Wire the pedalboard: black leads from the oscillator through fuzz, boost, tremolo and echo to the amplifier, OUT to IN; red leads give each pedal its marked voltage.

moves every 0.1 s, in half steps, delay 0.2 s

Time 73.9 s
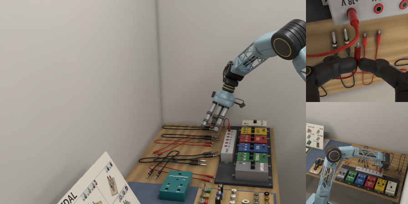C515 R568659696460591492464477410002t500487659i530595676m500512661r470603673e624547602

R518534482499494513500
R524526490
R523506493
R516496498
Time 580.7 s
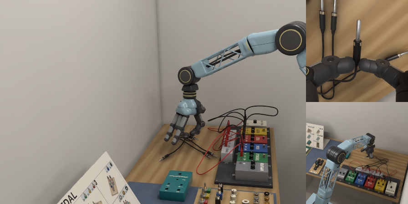C515 R535657660497600492415494447005t500484658i530602674m500512660r470602674e628546609

R527486519502450499500
R531490517506450504500
R532494515509452511500
R534502514511460521500
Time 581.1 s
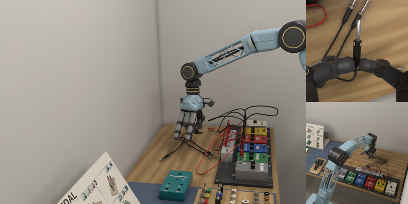C515 R541653664500600493442494418005t500484658i530602674m500512660r470602674e632545613

R535510511515470531500
R536520504517480541500
R534528499515490546500e582458479
R538530497511494541500e569470484
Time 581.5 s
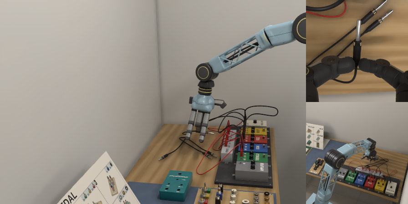C515 R548655667483599500469495405005t500484658i530602674m500512660r470602674e645538612

R542534496508498529500e551480492
R541530494505500517500e534488494
R532514493e522492495
R524502494
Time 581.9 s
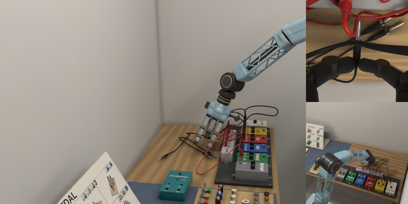C515 R555662666458590507474495404005t500484658i530602674m500512660r470602674e659531609

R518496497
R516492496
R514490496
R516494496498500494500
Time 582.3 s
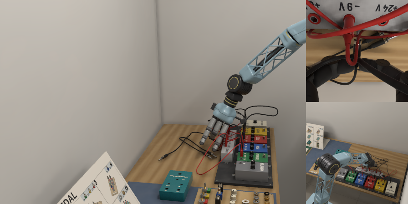C515 R560663665456590507474495404005t500485658i530602674m500512660r470602674e664529607

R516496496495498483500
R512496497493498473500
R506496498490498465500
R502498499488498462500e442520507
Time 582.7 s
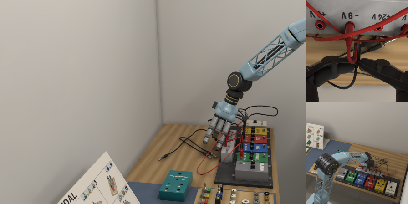C515 R564661664464593504474495404005t500485658i530601674m500512660r470602674e664528605

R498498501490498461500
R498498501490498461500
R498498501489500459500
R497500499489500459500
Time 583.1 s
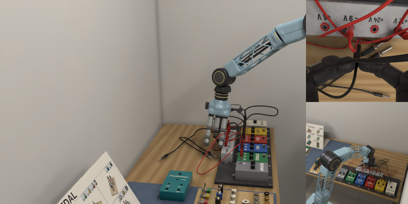C515 R565661664490599497474494404005t500485658i530601674m500512660r470602674e653532606

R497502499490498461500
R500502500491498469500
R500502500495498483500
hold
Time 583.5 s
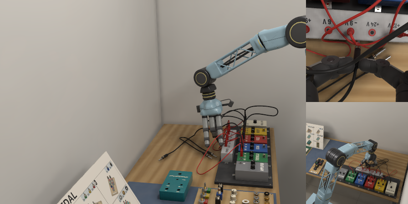C515 R565660664519598489474495404005t500484658i530601674m500512660r470602674e639541612

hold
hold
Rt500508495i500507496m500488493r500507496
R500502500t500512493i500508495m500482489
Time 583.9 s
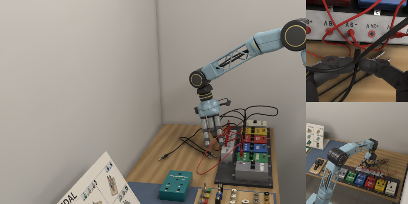C515 R566660664524596488474494404005t500485658i530601674m500512660r470602674e635543614

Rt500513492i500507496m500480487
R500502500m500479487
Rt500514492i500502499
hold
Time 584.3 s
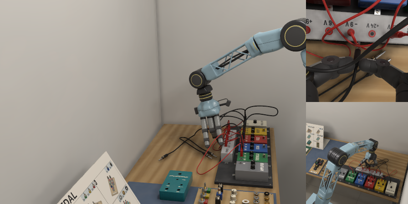C515 R565661664524596488474494404004t500485658i530607671m500512660r470606671e635544614

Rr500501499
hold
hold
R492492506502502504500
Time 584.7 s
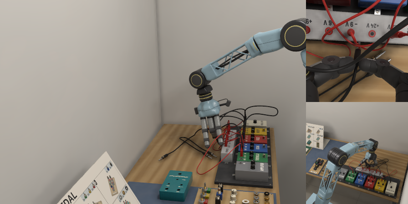C515 R565661664524596488474494404004t500485659i530607671m500513661r470606672e635544614

R481480512503502507500
R472464522505504511500
R467452531504504516500
R472442538505504517500
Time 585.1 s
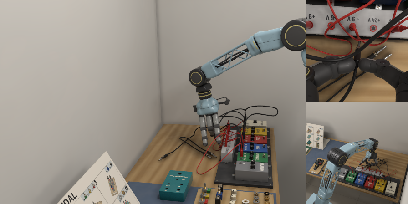C515 R563658666520597489473495404004t500485659i530607671m500513661r470603673e635543614

R478438542505506517500
R480438541505506517500
R480440541505506517500
R483440542507506517500
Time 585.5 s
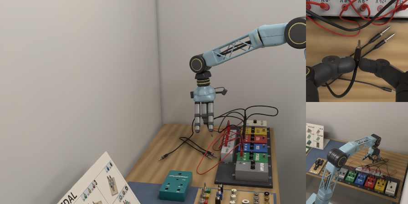C515 R556645674508599492470495405004t500485659i530607671m500513661r470603673e639542614

R485438541507504517500
R487438538507504517500
R490436539506506515500
R493434540506506515500
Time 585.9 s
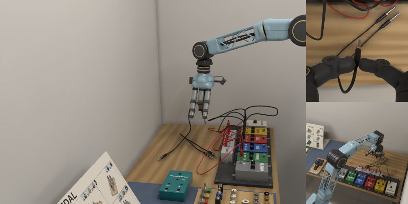C515 R552632683495600496467495406004t500485659i530607671m500513661r470603673e643540615

R495434539505506513500
R497432536505506513500
R497434534505504511500
R497432529504504509500
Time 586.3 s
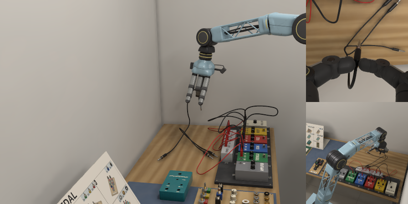C515 R550618692485599501463495407004t500485659i530607671m500513661r470603673e647538615

R497430525503504507500
R498426516502502506500
R500426511502502504500
R500426506
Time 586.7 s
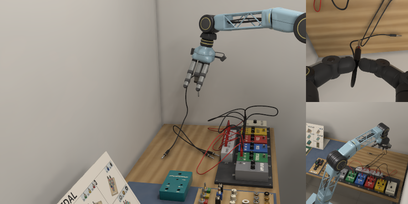C515 R549602698479598504461495408004t500485659i530607671m500513661r470603673e649538616

R502426504
R502430504
R501438502
R499454503
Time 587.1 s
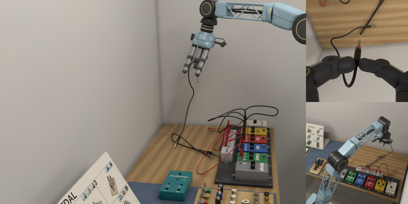C515 R550586699478597504460495408004t500485659i530607671m500513661r470603673e648539618

R498468501
R501484502
R502494499
hold
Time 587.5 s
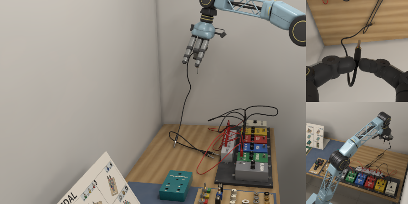C515 R549577700478597504460495408004t500485659i530607671m500513661r470603673e646541620

hold
R500498500
hold
R494492496501500502500
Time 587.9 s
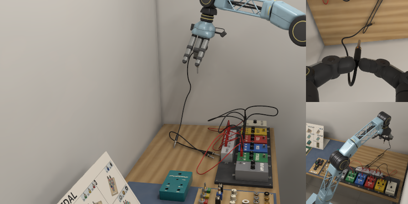C515 R550577700478597504460495408004t500485659i530607671m500513661r470603673e646541620

R488482492
R480468484502500504500
R473460481502500504500
R471456477502500504500
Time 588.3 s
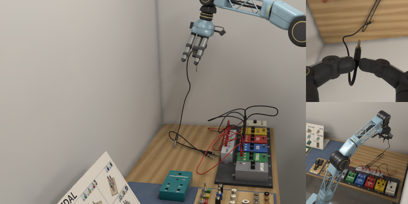C515 R548574698477597505460495408004t500485659i530607671m500513661r470603673e645541620

R469456478502500504500
R471454477502500504500
R468454476502500504500
R469458478502500504500
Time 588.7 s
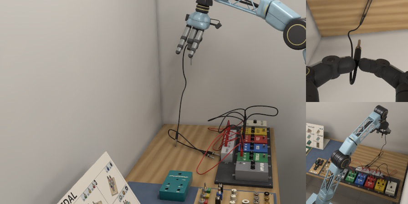C515 R542564694474596506460495408004t500485659i530607671m500513661r470603673e641544621

R475462482502500504500
R480470484
R485478489501500502500
R491490495
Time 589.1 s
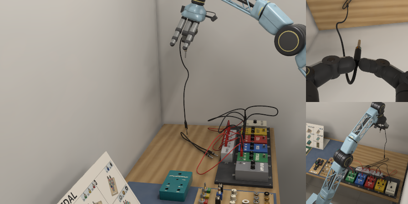C515 R536555689472596507460495408004t500485659i530607671m500513661r470603673e633549623

R499496498
R500498500
hold
hold
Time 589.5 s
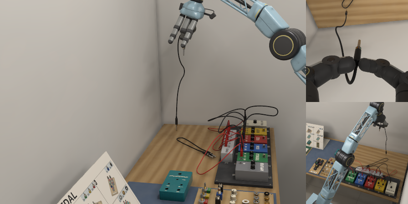C515 R534553688471595508460495408004t500485659i530607671m500513661r470603673e628554625

hold
hold
hold
hold
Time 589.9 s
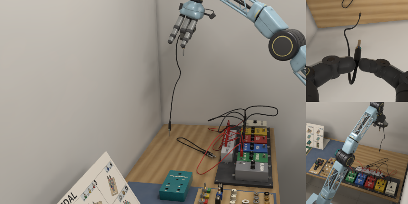C515 R534553689471595508460495408004t500485659i530607671m500513661r470603673e628554625

hold
hold
hold
hold
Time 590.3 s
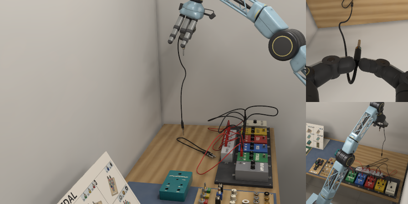C515 R534553689471595508460495408004t500485659i530607671m500513661r470603673e628554625

hold
hold
hold
hold
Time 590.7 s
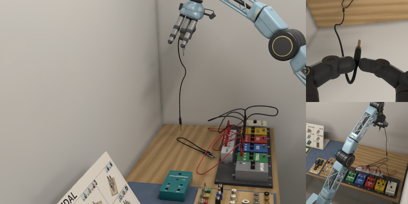C515 R534553689471595508460495408004t500485659i530607671m500513661r470603673e628554625

hold
hold
hold
hold
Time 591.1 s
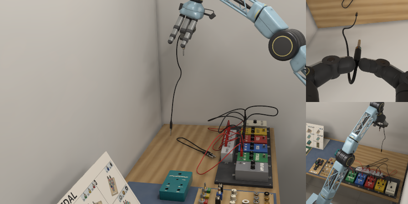C515 R534553689471595508460495408004t500485659i530607671m500513661r470603673e628554625

hold
hold
hold
hold
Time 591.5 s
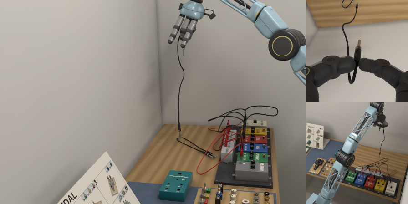C515 R534553689471595508460495408004t500485659i530607671m500513661r470603673e628554625

hold
hold
hold
hold
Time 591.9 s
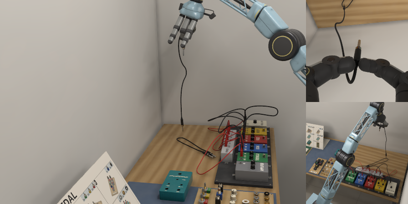C515 R534553689471595508460495408004t500485659i530607671m500513661r470603673e628554625

hold
hold
hold
hold
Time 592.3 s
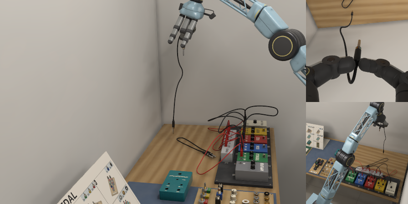C515 R534553689471595508460495408004t500485659i530607671m500513661r470603673e628554625

hold
hold
hold
hold
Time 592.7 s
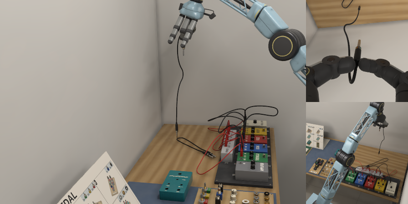C515 R534553689471595508460495408004t500485659i530607671m500513661r470603673e628554625

hold
hold
hold
hold
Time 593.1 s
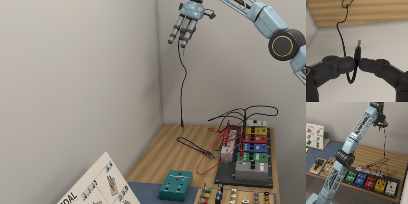C515 R534553689471595508460495408004t500485659i530607671m500513661r470603673e628554625

hold
hold
hold
hold
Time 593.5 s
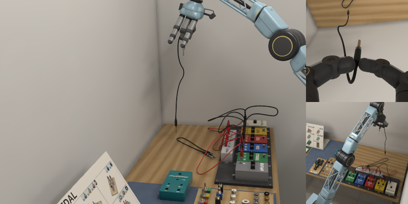C515 R534553689471595508460495408004t500485659i530607671m500513661r470603673e628554625

hold
hold
hold
hold
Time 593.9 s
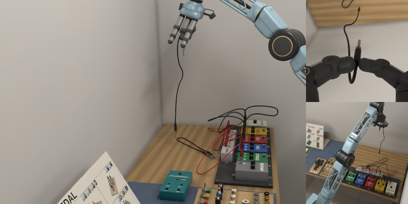C515 R534553689471595508460495408004t500485659i530607671m500513661r470603673e628554625

hold
hold
hold
hold
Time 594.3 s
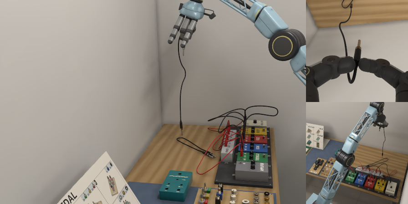C515 R534553689471595508460495408004t500485659i530607671m500513661r470603673e628554625

hold
hold
hold
hold
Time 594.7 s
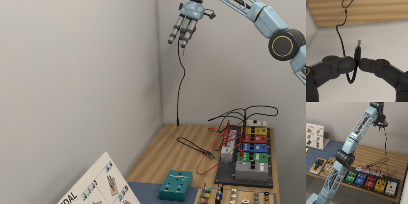C515 R534553689471595508460495408004t500485659i530607671m500513661r470603673e628554625

hold
hold
hold
hold
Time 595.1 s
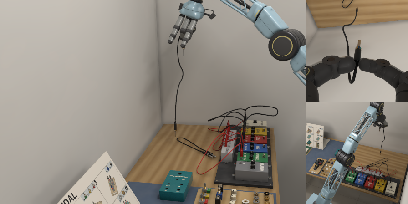C515 R534553689471595508460495408004t500485659i530607671m500513661r470603673e628554625

hold
hold
hold
hold
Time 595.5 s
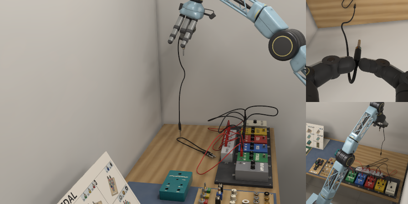C515 R534553689471595508460495408004t500485659i530607671m500513661r470603673e628554625

hold
hold
hold
hold
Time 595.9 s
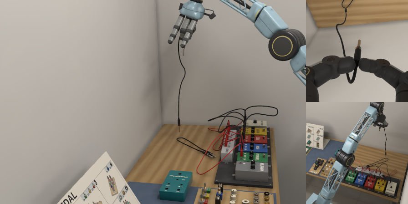C515 R534553689471595508460495408004t500485659i530607671m500513661r470603673e628554625

hold
hold
hold
hold
